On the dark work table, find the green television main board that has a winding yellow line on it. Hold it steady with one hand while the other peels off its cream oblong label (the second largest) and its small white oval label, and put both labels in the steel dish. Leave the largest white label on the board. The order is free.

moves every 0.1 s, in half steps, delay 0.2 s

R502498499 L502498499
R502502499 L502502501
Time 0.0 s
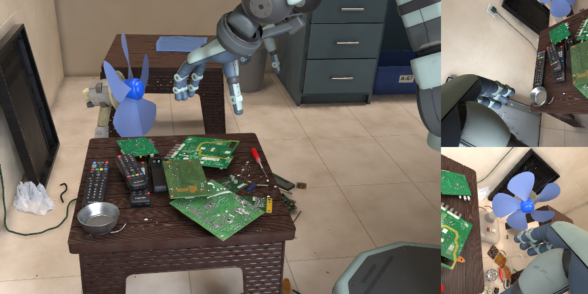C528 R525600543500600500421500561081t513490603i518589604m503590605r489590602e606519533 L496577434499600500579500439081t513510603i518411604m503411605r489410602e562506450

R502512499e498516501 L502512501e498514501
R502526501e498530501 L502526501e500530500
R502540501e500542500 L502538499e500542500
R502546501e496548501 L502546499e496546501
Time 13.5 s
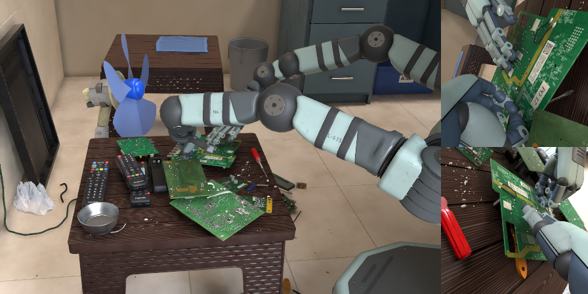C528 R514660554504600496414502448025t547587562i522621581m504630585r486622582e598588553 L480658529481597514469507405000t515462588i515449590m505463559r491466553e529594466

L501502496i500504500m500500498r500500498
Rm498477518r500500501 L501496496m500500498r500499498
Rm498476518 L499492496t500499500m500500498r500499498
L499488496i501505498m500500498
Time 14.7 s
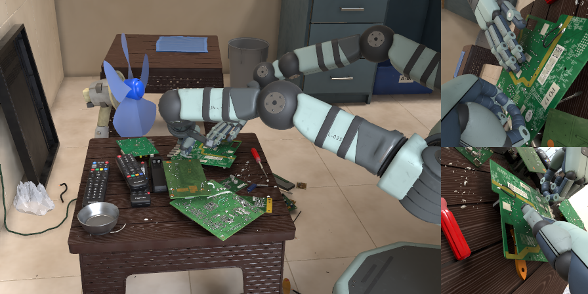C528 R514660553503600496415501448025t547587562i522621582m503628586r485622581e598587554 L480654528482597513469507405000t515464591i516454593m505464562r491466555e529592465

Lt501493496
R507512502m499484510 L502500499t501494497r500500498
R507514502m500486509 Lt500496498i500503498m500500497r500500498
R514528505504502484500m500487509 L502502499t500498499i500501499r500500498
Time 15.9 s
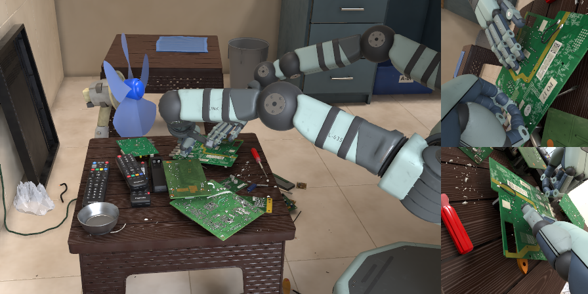C528 R515660555505600496414503450026t547587562i522621581m506631583r485622581e598588554 L480655528481597513469507405000t514463590i516454592m505464557r491465550e528593465

Rm495482516r500499501 L498504501
Ri501500500r500500499
Rm495481517r500499501
R510530497 L500502500
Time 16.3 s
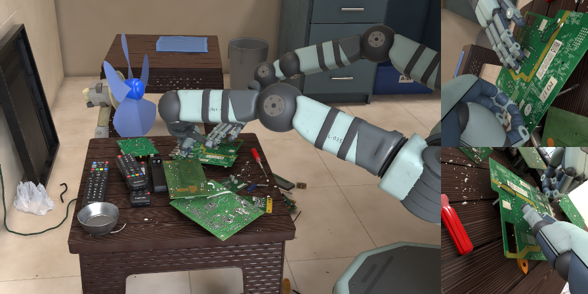C528 R515661554505600496414502450026t547587562i522621580m505631583r485623581e598588554 L479655528482597513469507405000t514463590i516454592m505464557r491465551e528593464

Ri500500501m494480518
Ri499499502 L500502500499500498500t500499499i500501499m500500501
Rm494479518 L503502503t500503500i500498500m500500502r500501501
Rr500499502 L504504505502502499500t500509501i499495500r500501503
Rm494478519 L506504507502502499500t500511501i499493500m500500502r500501504
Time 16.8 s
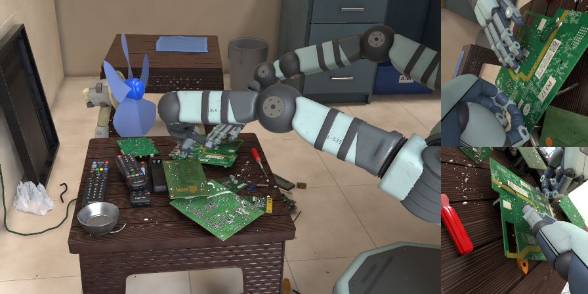C528 R515661554505600496414502449026t547587562i523622580m504631583r485622581e598588554 L479655528482598513469507405000t514463590i516454592m505464557r491465551e527594464

Ri500498502 L506504507i499495500m500500504
Rm495478519r501499501 L506502507t500504500
Rm495477519 L504504507501502498500m500500502
L503510503
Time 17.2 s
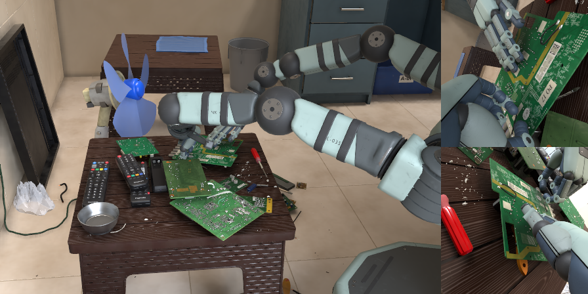C528 R515660554505600496414502449026t547587562i523621581m504630584r485622582e598588554 L480656530482597514468508406006t514474591i515447592m505464561r492466555e528595465

R510532497 L502518499
L502518499
Ri499499501m495477518 L500520500
Rm495477518r501500499
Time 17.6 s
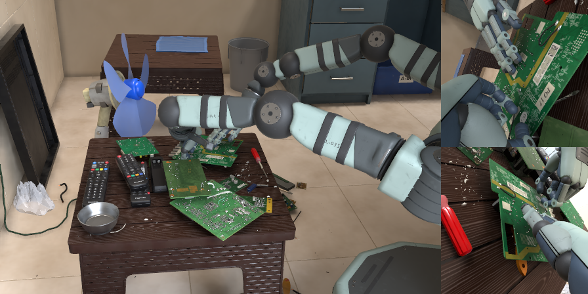C528 R515660554504600496414502449025t547587562i523620581m504630585r485621583e598588554 L481658531484598515467509406006t514474590i515447592m505464562r492466555e527597464

Rr501500498 L501514498t501499501i500501500
Lt501497500i501504499m500500499r500500499
Ri500499502r501501498 Lt501495499i501506498m500500497r500500497
Rr501501497
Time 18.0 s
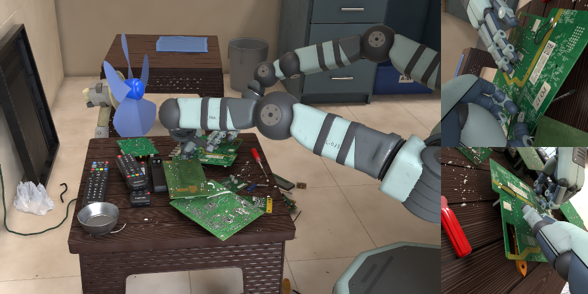C528 R515660554504600497414502449025t547587562i522620582m503629585r485621583e598588554 L481658530483597515468509406005t514473589i515447591m505464562r492466555e527597465

Ri500499501r501501497 Lm500500497
Ri500498502r501502496 Lm500500497r500500498
Rm496477518r501502495 Lt501499501i500503500r500500498
Ri499499501r501503494 Lt501499501m500500497r500500498
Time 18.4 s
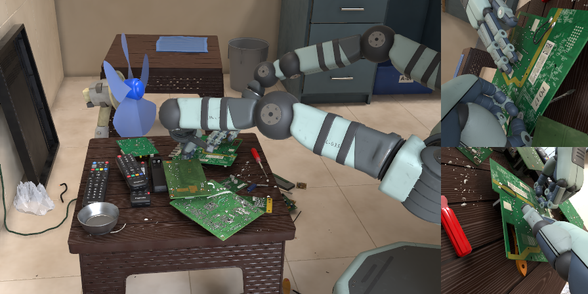C528 R515660554504600496414502449025t547587562i523620582m503629585r485621583e598588554 L481658531483597515467509406000t514469588i516451589m505464558r492466552e527597465

Rm496476519 L499510498t501498501r500500498
Rr499499501 Lt501498500i501504499m500500498r500499498
Rr499497505 Lm500499498r500499498
L499508496502500499500i500503500
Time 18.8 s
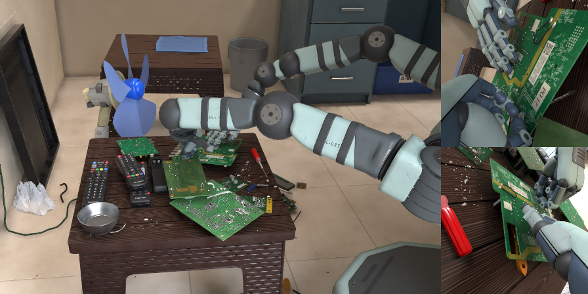C528 R515660554504600496414502449025t547587562i523620581m503630585r486623578e598588554 L481658531483597515467509406000t514467588i516452590m506464555r492466550e527597465

Rr500499502 L499502496509500502500t500502501i500501500m500500502r500501502
L498498494511500503500t500505502i499497501m500500505r500501505
Rm496475520 L497498497t499507503i499496502m500499507
Ri500499501 Lm500499504r500500505
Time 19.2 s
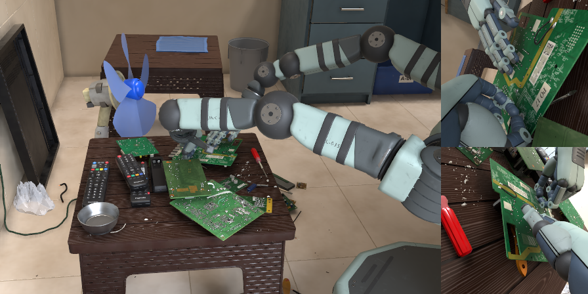C528 R515660554504600496414502449025t547587562i522620582m503629585r485621582e598588554 L481658531483597519467513406000t515467588i516452590m506463555r492466550e528595465

L500506500t500505502m500499503
L501510498t500505502
L501516498m500500501
Rm497474520 L501518498m500501501
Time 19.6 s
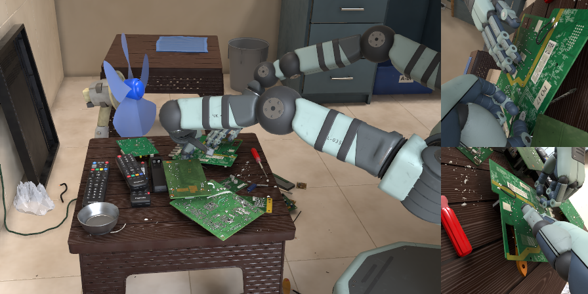C528 R515660554504600496414502449025t547587562i522620582m503630585r485621582e598588554 L481658531482596521467514407003t514471589i515448592m506462560r492467555e528595465

Ri499500500 L499518498499500498500t501505503
hold
Lt502505504m500500501
Lt502506504
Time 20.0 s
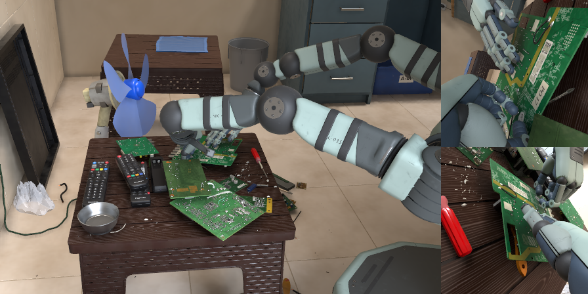C528 R515660554504600496414502449025t547587562i522620581m503630585r485621582e598588554 L481658531482596521467514407003t514472589i515448592m506463562r492466555e528595465

Lt501500502i500503500
Ri500500501m497473520 L501518498496500499500t501498502i501505500
L501518498494498500500
Rm498473520 Lt501498502i501504501
Lt501498501i500499500
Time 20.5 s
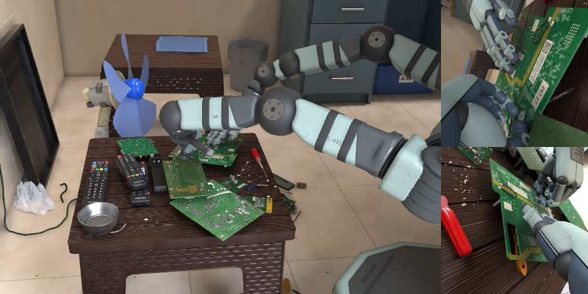C528 R515660554504600496414502449025t547587562i522621581m503629585r485621582e598588554 L481658531481596519467512406001t514470589i515451591m506463562r492466555e528595465

L501518498t501498501
Ri501500500 Lt501501501i500501500
Lt501500500i500505499m500500499r500500499
Lt501498499i501507498m500500497r500500497
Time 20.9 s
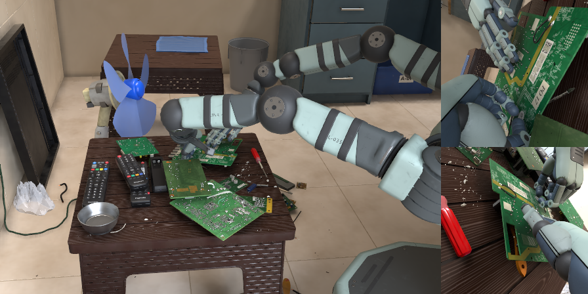C528 R515660554504600496414502449025t547587562i522621581m503629585r485621582e598588554 L481658530481596519468512406000t514468589i515450591m506463562r492466555e528595466

hold
Lm500500497
Ri500500499m497473520 Lm500500497r500500498
Ri499499499 Lr500500498
